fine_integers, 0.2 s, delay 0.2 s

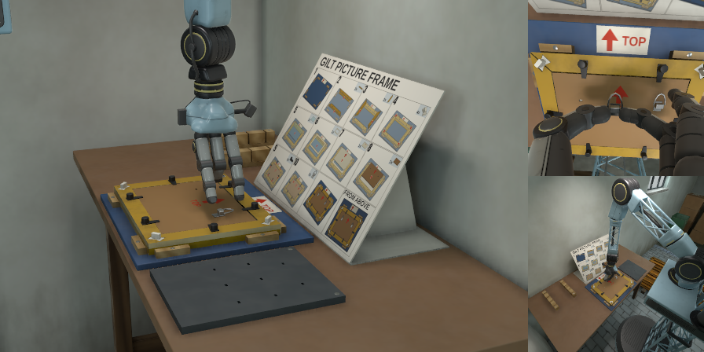R 549 -7 73, 0 2 -100, -9 -100 -2, 11, tips 0 -20 158, 30 95 176, 0 14 160, -30 106 171. Base. Camera 26 -1308 538, 42 85 -31, 90 -45 0
54913,-651,7335,-31236,1333,36,1141,0,-2029,15773,3034,9468,17644,0,1443,15980,-3034,10635,17140,0,0,0

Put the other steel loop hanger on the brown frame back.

54348,7140,5530,-31195,1302,68,0,0,-1328,15373,3034,9423,17672,0,373,15419,-3034,10857,16990,-1,0,-2
